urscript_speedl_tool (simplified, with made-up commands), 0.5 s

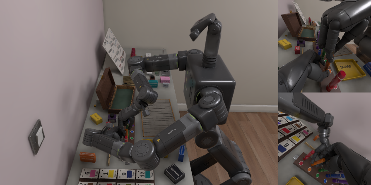R -50 833 904, 0 100 0, -100 0 -8, 2, tips 2 34 124, 28 57 126, 6 45 76, -10 40 68, -21 40 61. L -53 909 905, 75 67 -1, -1 0 -100, 4, tips 15 -32 124, 16 -58 125, 7 -44 66, -10 -41 59, -22 -41 54. Base. Camera 980, 1 56 83, 100 -2 0

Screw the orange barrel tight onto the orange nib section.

right: speedl(in_tool([0.000, 0.000, 0.000, 0.00, 0.00, 0.00]), a=5)
right: rq_move(255)
right: set_thumb([0.019, 0.010, -0.001])
right: set_index([-0.010, -0.013, -0.002])
right: set_middle([0.000, 0.000, 0.000])
right: set_ring([0.000, 0.000, 0.000])
right: set_little([0.000, 0.000, 0.000])
left: speedl(in_tool([0.000, 0.000, 0.000, 0.00, 0.00, 0.00]), a=5)
left: rq_move(255)
left: set_thumb([0.000, 0.000, 0.000])
left: set_index([0.000, 0.000, 0.000])
left: set_middle([0.000, 0.000, 0.000])
left: set_ring([0.000, 0.000, 0.000])
left: set_little([0.000, 0.000, 0.000])
set_base([0.000, 0.000, 0.000])
